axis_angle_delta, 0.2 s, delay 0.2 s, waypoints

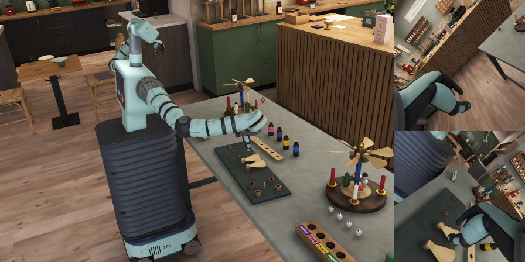R 369 -571 118, 1 1 -100, 21 98 1, 14, tips 13 20 105, 13 58 105, 5 36 63. L 319 545 314, 1 0 -100, -100 -9 0, 10, tips 13 -23 104, 13 -56 105, 5 -36 63. Base. Camera -278 -1816 928, 29 84 -45, 93 -36 -10

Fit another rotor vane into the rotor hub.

right position: -1.2 -2.5 -4.0; rotation: -0.08 0.11 0.99 7.1; gripper: 1.4; thumb: 0.0 0.0 0.0; index: 0.0 0.0 0.0; middle: 0.0 0.0 0.0
left position: 0.0 0.1 0.0; rotation: 0.98 -0.13 -0.13 0.4; gripper: 1.1; thumb: 0.0 0.0 0.0; index: 0.0 0.0 0.0; middle: 0.0 0.0 0.0
base: 0.0 0.0 0.0
